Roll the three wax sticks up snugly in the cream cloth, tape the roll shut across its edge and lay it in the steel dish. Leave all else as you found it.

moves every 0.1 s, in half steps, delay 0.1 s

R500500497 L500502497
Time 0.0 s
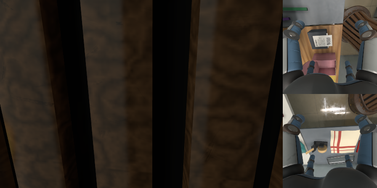C519 R591550489500600500401500517196t500390679i609500679m500609679r391500679e635487395 L467555424500600500599500483195t500610679i610500679m500390679r390500679e377493372

B501498502
B503493506
B506486512
L503500500 B509479518
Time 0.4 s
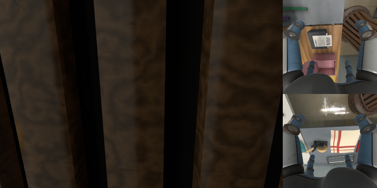C519 R591549490500600500401500516196t500390679i609500679m500609679r391500679e636487396 L468556424500600500599500484195t500610679i610500679m500390679r390500679e378493371

B512473524
B515467529
R501502499 B518461535
B521456540
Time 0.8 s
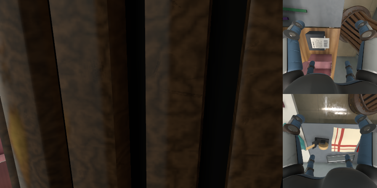C519 R592550500500600500400500508196t500390679i609500679m500609679r391500679e643487408 L474556424500600500600500492195t500610679i610500679m500390679r390500679e388493365

B523451543
B524448546
B526445550
B528442553
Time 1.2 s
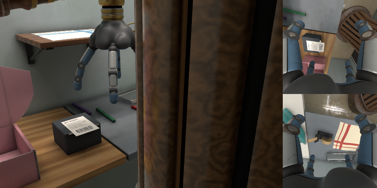C519 R591550519500600500400500492196t500390679i609500679m500609679r391500679e657487440 L487555426500600500600500508195t500610679i610500679m500390679r390500679e413493353

B530439555
B530438556
B530437556
B530437556
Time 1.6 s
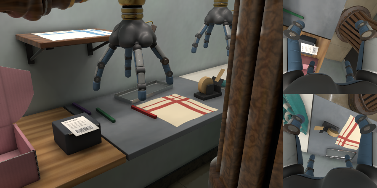C519 R587550538500600500403500477196t500390679i609500679m500609679r391500679e664487465 L499555430500600500597500523195t500610679i610500679m500390679r390500679e433493347

B530438556
B529440555
B528443552
B526446549
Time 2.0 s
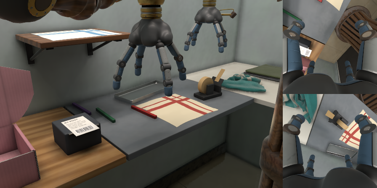C519 R579550560500600500409500459196t500390679i609500679m500609679r391500679e668487507 L513555436500600500591500541195t500610679i610500679m500390679r390500679e468493343

B524449546
B522452543
B520457538
B517463533
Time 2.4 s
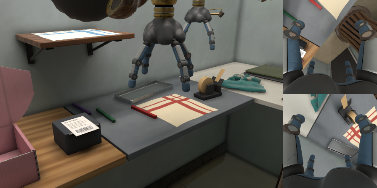C519 R571550572500600500415500448196t500390679i609500679m500609679r391500679e666487528 L520555442500600500585500552195t500610679i610500679m500390679r390500679e485493343

B514469528
B511475523
B508481517
B505488511
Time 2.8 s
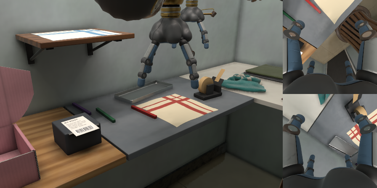C519 R565550580500600500419500441196t500390679i609500679m500609679r391500679e664487545 L525555446500600500581500559195t500610679i610500679m500390679r390500679e499493345

B502494505
hold
hold
hold
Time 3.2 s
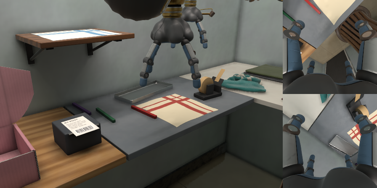C519 R564550581500600500420500440196t500390679i609500679m500609679r391500679e663487549 L526555447500600500580500560195t500610679i610500679m500390679r390500679e502493346

hold
hold
R487514468500492500500t500504500i496500500m500496500r504500500 L486514506500522503500t500495500i495500500m500505500r505500500
R473528437500484500500t500510500i490500500m500490500r510500500 L468528513499544507500t500490500i490500500m500510500r510500500e449474523
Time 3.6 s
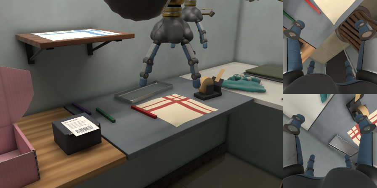C519 R563551579500600500421500438196t500391679i609500679m500609679r391500679e662488548 L525557448499600500584501554195t500609679i609500679m500391679r391500679e500492347

R464536425500482500500t500512500i489500500m500489500r512500500 L462534516499550507500t500488500i488500500m500512500r512500500e441468529
R464534428500482500500t500510500i489500500m500489500r511500500 L462532516499550507500t500491500i489500500m500511500r511500500e462482521
R467534428500480500500t500507500i489500500m500489500r511500500 L465532516499550507500t500493500i489500500m500511500r511500500e493502510
R470532428501480501500t500505500i489500500m500489500r511500500 L466532514499550507500t500495500i489500500m500511500r511500500e510512504
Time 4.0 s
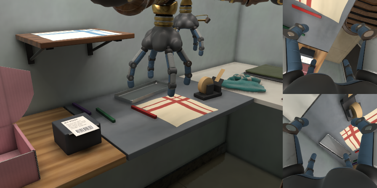C519 R555559563501600500431500427170t500405679i594500679m500594679r406500679e657492545 L516564452494600499598506518170t500596679i594500679m500406679r406500679e492489352

R470532428500482503500t500505500i489500500m500489500r511500500 L466532514499550507500t500495500i489500500m500511500r511500500e516514501
R468534427499482501500t500506500i489500500m500489500r511500500 L463532514499550507500t500494500i489500500m500511500r511500500e517514500
R467534428500482500500t500507500i489500500m500489500r511500500 L463532514500550508500t500492500i489500500m500511500r511500500e506506503
R467534431500482500500t500508500i489500500m500489500r511500500 L463532514500550508500t500492500i488500500m500511500r512500500e496500504
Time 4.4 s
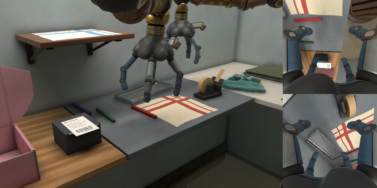C519 R547566547500600500442500418150t500412679i581500679m500581679r419500679e650494541 L507571455489599502597511478149t500588679i581500679m500419679r419500679e495491353

R467532431500480500500t500509500i489500500m500489500r511500500 L465530516499550507500t500491500i488500500m500512500r512500500e503504503
R467532428499480501500t500509500i489500500m500489500r511500500 L465530516499550507500t500491500i488500500m500512500r512500500e511510500
R468534427499482501500t500509500i488500500m500488500r512500500 L463532514500550508500t500491500i488500500m500512500r512500500e516512498
R470534428501482501500t500509500i488500500m500488500r512500500 L463532514500550508500t500491500i488500500m500512500r512500500e501502501
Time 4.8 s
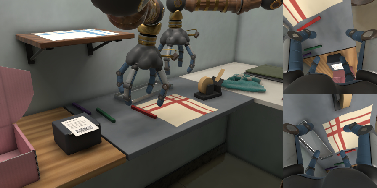C519 R540572534501600500454500411129t500422679i570500679m500570679r430500679e644496539 L500577459485599505583515447128t500578679i569500679m500431679r431500679e495492354

R468532430501482501500t500509500i488500500m500488500r512500500 L463530514499550507500t500491500i488500500m500512500r512500500e497498503
R467534428499482501500t500511500i488500500m500488500r512500500 L463532514499550507500t500489500i488500500m500512500r512500500e490494504
R467534428499482501500t500512500i487500500m500487500r513500500 L465532516500550508500t500488500i488500500m500512500r512500500e494498503
R468532430500482503500t500512500i487500500m500487500r513500500 L463530514500552508500t500488500i487500500m500513500r513500500e506506500
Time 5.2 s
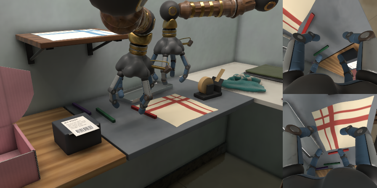C519 R530581516501600500468500405099t500436679i554500679m500554679r446500679e632497533 L490585463483598511551518416098t500564679i553500679m500447679r447500679e494492355

R468532430500480503500t500513500i487500500m500487500r513500500 L463530514499550507500t500487500i489500500m500511500r511500500e501504504
R470532428500480500500t500513500i487500500m500487500r513500500 L463530514499550507500t500487500i494500500m500506500r506500500e493498507
R468532430500482500500t500513499i492500499m500493499r506500499 L463532514499550507500t500487500i496500500m500504500r504500500e500502506
R467534431500482503500t500513499i494500499m500494499r506500499 L463532514499550507500t500497499i495500499m500505499r505500499e509510506
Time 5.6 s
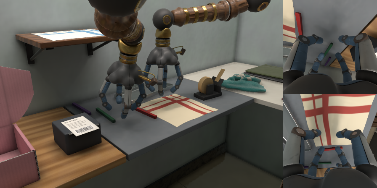C519 R524587502501600500481500402071t500450679i541500679m500541679r460500679e623498529 L482591467483597516518519404074t500550679i543500679m500456679r457500679e494492356

R470532431500482503500t500513500i496500500m500496500r504500500 L463530514499550507500t500492497i485500495m500515495r515500495e510512507
R473528437499484501500t500501500i495500499m500495499r505500499 L468528513500546506500t500496500i499500500m500501500r501500500e496502510
R483518461499490501500t500507497i484500494m500484494r516500494 L482518507501528504500t500493499i494500498m500506498r506500498e497500506
R494508486t500503500i499500500m500499500r501500500 L494506503500510503500t500502501i508500502m500493502r492500502e508508500
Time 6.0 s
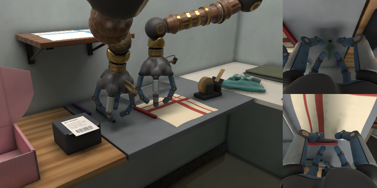C519 R516594488501600500494500400055t500460679i535500679m500535679r465500678e612497522 L474597470486597521483518403058t500542678i536500677m500464677r464500677e494494358

Rt500508498i494500498m500494498r506500498 L503500500t500500501
Rt500498502i507500503m500507503r493500503
Rt500499500i502500501m500502501r498500501 Lm500497501
Rt500499501i505500502m500505502r495500502
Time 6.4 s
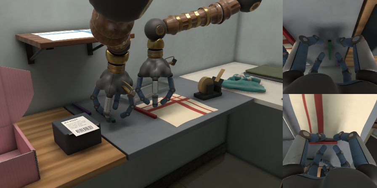C519 R516594488500600500494500400047t500465678i531500677m500531677r469500677e611497521 L474598471485597521481518403063t500542679i541500678m500459678r459500678e495495358

Ri503500501
hold
R504500499 L504500499
hold
hold
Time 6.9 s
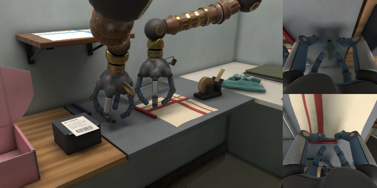C519 R516594488500600500494500400050t500465678i535500679m500534679r466500679e611497521 L474598470485597521481518403064t500542679i542500678m500459679r458500678e496495358

hold
R481516479t500504500i495500500m500495500r505500500 L499510507t500494500i495500501m500505500r505500501
R462532462500504500500 L493520513t500488500i490500501m500511500r510500501
R472542472t500504500m500495500 L492522511t500487500i488500500m500512500r512500500e511514517
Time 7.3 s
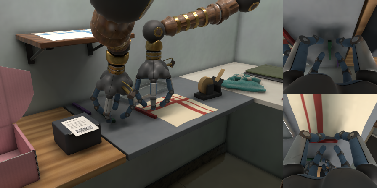C519 R512597484501600500493500400044t500468678i532500679m500532679r468500679e605497517 L473600472485597521481518403055t500536679i538500679m500462679r462500679e496496360

R490542490t500504500i495500500m500495500r505500500 L494518509t500487500i487500500m500512500r513500500e521520513
R501530499t500504500i495500500m500495500r505500500 L503512506t500487500i487500500m500513500r514500500e524520507
R504514501t500504500i495500500m500495500r505500500 L503508503t500492500i487500500m500513500r513500500e523516503
R503504500t500504501i495500500m500495500r505500500 Lt500494499i493500499m500506499r507500499
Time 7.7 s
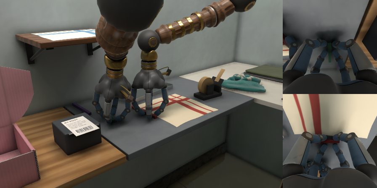C519 R510604483501600500493500400035t500472678i527500679m500527679r473500679e602497513 L473603473486597521481518403028t500522680i525500680m500475680r475500680e499499362

Rt500504501i495500500m500495500r505500500 L501504499t500498499i498500499m500503499
R501504499t500504500i495500500m500495500r505500500 Lt500495498i495501497m500504497r504500497
Rt500506500i495500500m500494500r505500500 Lt500493497i491502495m500508496r508500496
R503504500t500506500i494500500m500497500r505500500 Lt500492495i487502493m500511494r511500494
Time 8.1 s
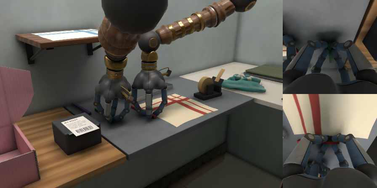C519 R510604482500600500493500400025t500477679i522500679m500521679r479500679e602497513 L472603473485597521481518403017t500518679i521499679m500482677r483500677e501500362

Rt500501499i498500499r501500499 Lt500493496i488503494m500508496
Rt500503497i494500496m500493496r506500496 Lr507499496
Rt500505496i490500494m500488494r510499494 Lr506497497
R503500500t500508496i488501494m500487493r513499494 Li489504494m498507496
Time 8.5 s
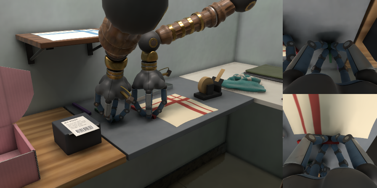C519 R510604482500600500493500400022t500478679i520499679m500520679r480501678e602497513 L472603473485597521481518403015t500518678i520498678m501483677r485502676e501500362

R503488500i489502494m501489494r511499494
R503460500i490503495r510499495
R503438500r510498495 Li489505494r505496497
R504456501m503491495
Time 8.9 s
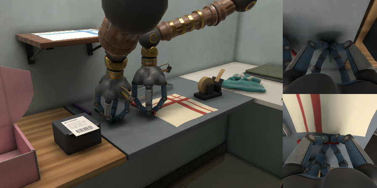C519 R510596482500600500493500400019t500479678i519498678m499518678r482501678e604496516 L472603473485597521481518403015t500518678i520498678m501483677r485502676e501500362

R503486500 Li489506494r505495497
hold
hold
R510502507500520500500i490504495r510496495 L508500489497500497500i489507494r505494497
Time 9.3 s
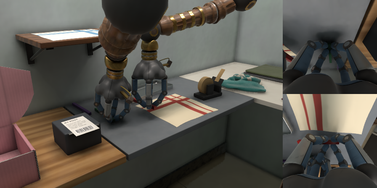C519 R510594482500600500493500400019t500479678i519498678m499518678r482501678e604496516 L472603473485597521481518403015t500518678i520498678m501483677r485502676e501500362

R520504514500542500500e524514501 L517502477491500494500
R523506517501550501500 L522502469487500493500
R523506517501550501500 L524502464486500489500
R523506517500548500500 L524504462484500487500
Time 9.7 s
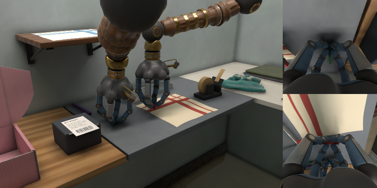C519 R513595486500600500463500407019t500479678i519499678m499518678r481501678e609499516 L476603468490598515482513402016t500518678i521499678m502483677r485501676e500499361

R521504515500548500500t500507496i490504495m504491495r510496495 L525506460483500489500
R521504515500548500500 L527506462483500489500t501493496i488507494m495506497r505494498
R523506517500548500500 L525506463484500487500
R521506515501548499500 L517502474489500492500
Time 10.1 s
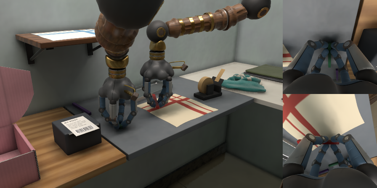C519 R518596489500600500431499428019t500479678i519499678m499518678r482501678e617504514 L481603459497600504483503402016t500519679i521500679m502483676r485501676e499497360

R521504515501548499500i490505495m505491495r510495495e525516488 L507496490
R523504517500548500500e528516488 L504482499496502499500t501492496m494506498r504493498
R523506517501548501500e530518484 L507470501499506499500
R521504515500550500500 L514474503500522500500i492499495m498508496r508500495
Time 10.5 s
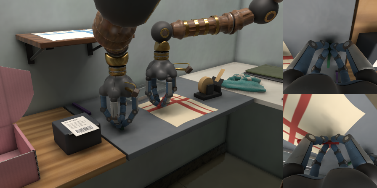C519 R523597493500600499409500458019t500480678i519499678m499518678r482501678e623508510 L482600456500600500481500402013t500516677i518501677m502483677r484500677e498496359

R521504515500548500500 L523484505500540500500e480486503
R523506517501548499500 L525490505500548500500e490496504
R523506517501548499500m506491496r510494495 L527492507500550500500e504504501
R518512513501540501500 L528492505500548500500r502499499e506506503
